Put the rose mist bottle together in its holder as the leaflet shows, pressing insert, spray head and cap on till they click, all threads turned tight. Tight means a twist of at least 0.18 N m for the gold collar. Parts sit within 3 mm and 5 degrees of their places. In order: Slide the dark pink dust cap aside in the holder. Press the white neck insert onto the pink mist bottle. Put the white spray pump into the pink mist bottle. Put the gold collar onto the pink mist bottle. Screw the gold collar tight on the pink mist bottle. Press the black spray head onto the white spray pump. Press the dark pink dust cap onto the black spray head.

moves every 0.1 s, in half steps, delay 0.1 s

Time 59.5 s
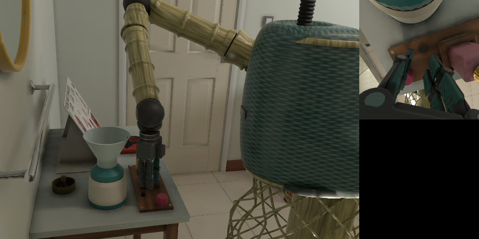C521 R481653501500600501536499593029e461522594

hold
R499512502
R498526504
R499536502
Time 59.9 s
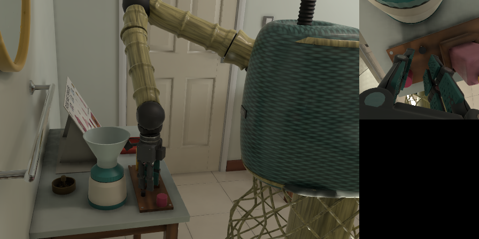C521 R481656502500600500536500593029e460524593

R500538500e489528490
R503530499e491526496
R500520500
hold
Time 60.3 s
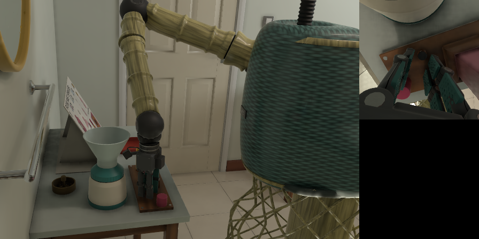C521 R481663502500600500536500593029e458529591

hold
R502500501500500500471
hold
R500500500
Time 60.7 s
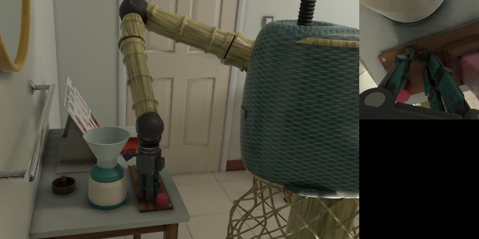C521 R481664502500600500536500593024e458530591

hold
hold
hold
R501484498
R501466498
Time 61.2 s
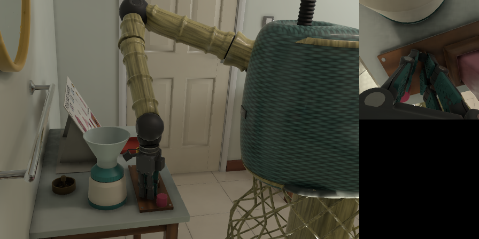C521 R481664502500600500536500593015e458529591

R500442500e516460518
R500422500e522450528
R501408503e528442535
R501402507e532440539
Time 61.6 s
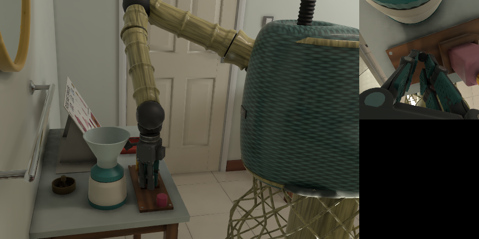C521 R481650502500600500536500593015e463518597

R505406527e538444555
R509420548e542452575
R511442567e543470584
R510464573e540480585
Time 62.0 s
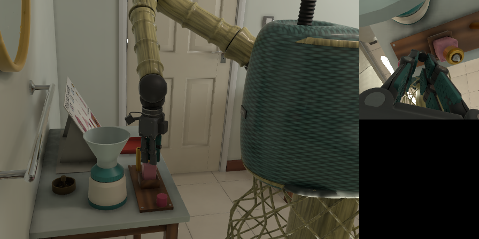C521 R482630509500600500536500593015e472507613

R510482560e531490565
R507490541e521496545
R504496520
hold
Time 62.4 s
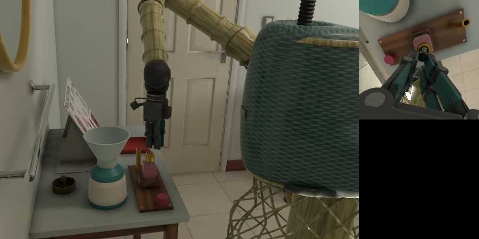C521 R484627521500600500536500593015e477506623

hold
hold
R500510500
R501522498
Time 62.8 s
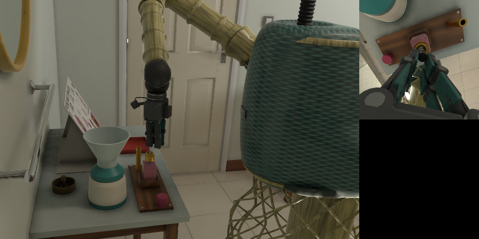C521 R484627521500600500536500593015e476506623

R499522497
R501518498
R503516499
R502516501e493514497
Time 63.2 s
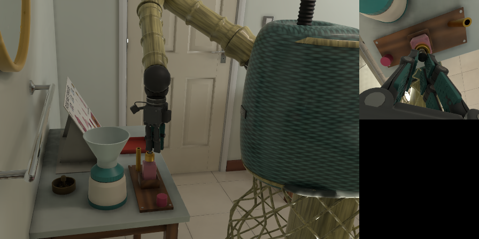C521 R484631521500600500536500593015e475508620

R500518500e491516500
R500522500e490516498
R501520498
hold
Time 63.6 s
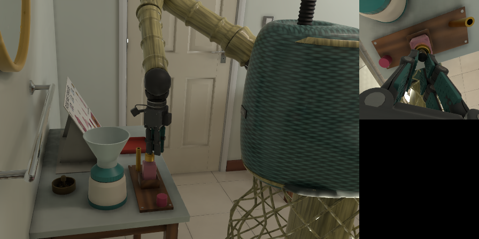C521 R484634521499600500536500593015e473509620

R500512500
hold
hold
R501506498
R501502498
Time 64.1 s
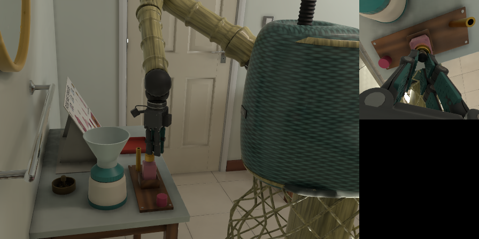C521 R484634521499600500536500593015e474509620

R500496500
R500492500
hold
hold
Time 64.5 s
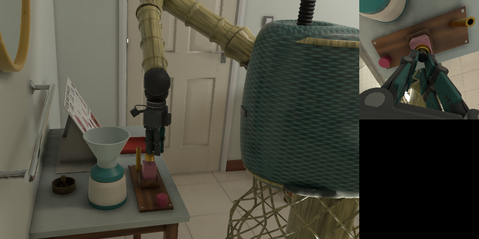C521 R484633521500600500536500593015e474509620

R501498498
hold
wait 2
R500504500
R500508500500500500515
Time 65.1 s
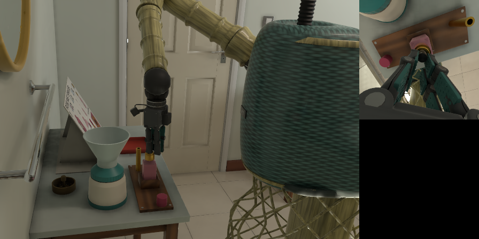C521 R484633521500600500536500593015e474509620

hold
R501502498
hold
hold
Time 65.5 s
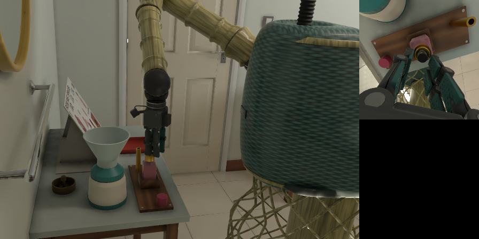C521 R484634521500600500536500593030e474509620

hold
R500484500
R501468498500500500505e512486512
R507460481e508482497
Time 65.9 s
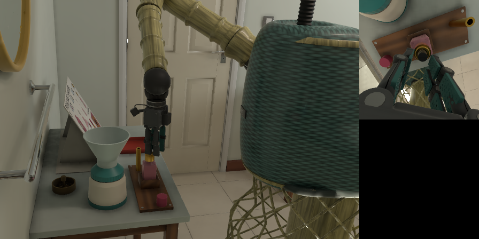C521 R484630521500600500536500593034e475508621

R512470464500500500506e498482471
R515510443e476498434
R519552431500500500504e456520405
R521572426e449538391
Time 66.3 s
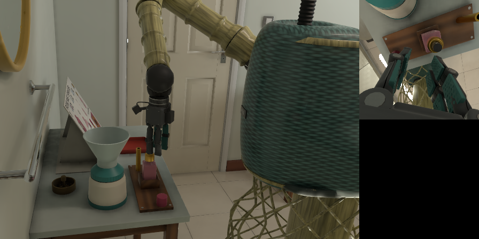C521 R487630512500600500536500593042e473506614

R520574428500500500504e453544392
R521568435e461546403
R517560444e470544418
R513550462e479536442
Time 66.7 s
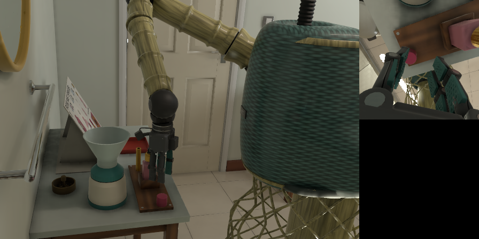C521 R491647495500600501536499593047e462517586

R507538479e487526467
R504520491e493516486
hold
hold
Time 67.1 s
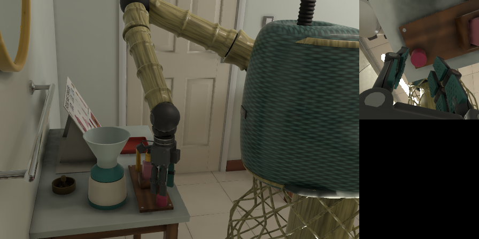C521 R492652492500600500536500593047e460520581

hold
R500512500
R501526498
R501536498
R501540498e489530486
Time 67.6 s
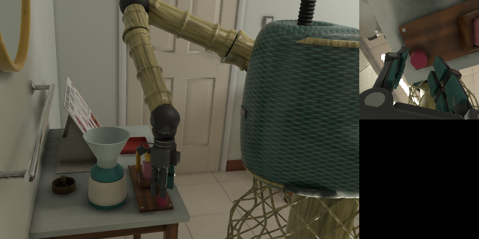C521 R492655492500600500536500593047e459522580

R500532500e491526491
R500520500e494516495
R500508500
hold
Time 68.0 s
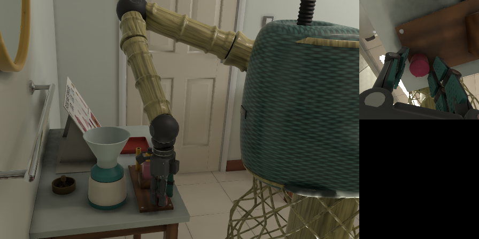C521 R492662492500600500536500593047e457527578

hold
R500500500500500500460
R500500500500500500460
R503500499500500500460
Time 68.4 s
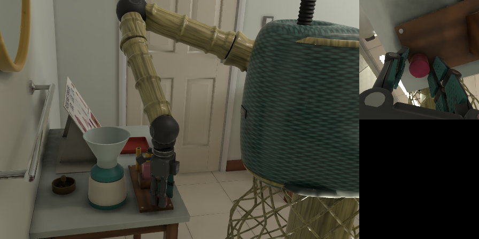C521 R492662492500600500536500593047e457527578

R503500499500500500467
hold
hold
R500484500
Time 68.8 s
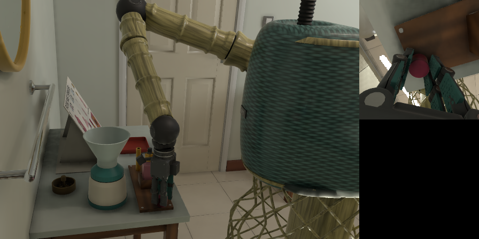C521 R492662492500600500536500593031e457528577

R500466500
R499446502e514462522
R497428505e519452535
R492416518500500500500e526444554
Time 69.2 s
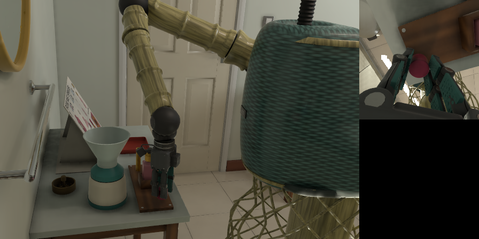C521 R492653493500600500536500593031e459522580

R484412534e533442572
R478420552e536452589
R472430564e538462599
R471440572e542470605
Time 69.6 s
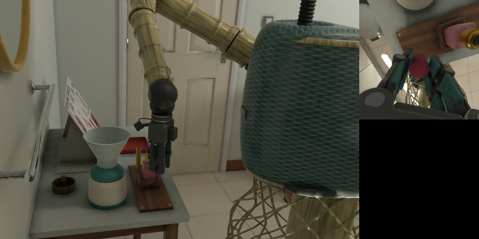C521 R488635501500600499536501593031e466510595

R467444575e545476607
R471452572e543484597
R472464564e539492582
R479488545e524500553
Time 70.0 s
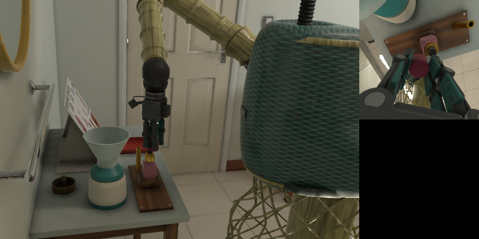C521 R481622519500600499535501594031e477505623

R487508527e508508526
R494510513
hold
hold
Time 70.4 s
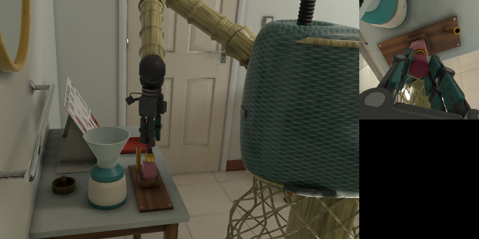C521 R480624523500600500536500593031e479506627

hold
R498516499
R497530501
R499534502
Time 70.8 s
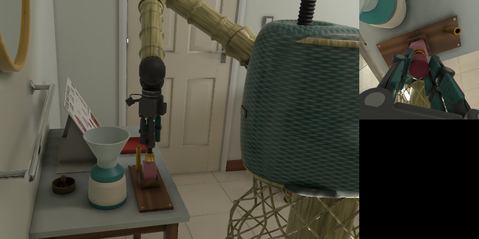C521 R479627523500600500536500593031e477507625

R500528500e487518494
R501522498
R501518498
R500516500
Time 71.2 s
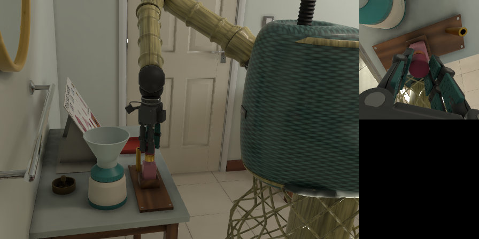C521 R479632523500600500536500593031e475510624

R500514500
R500516500
R500518500
hold
hold
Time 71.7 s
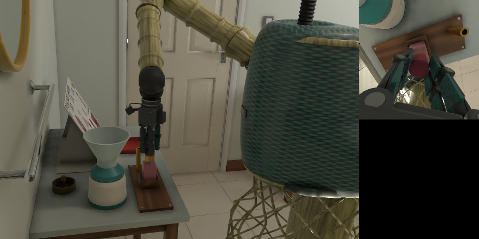C521 R479633523500600500536500593031e475510624

R500510500
R500502500
R500496500
R500492500
Re502500505
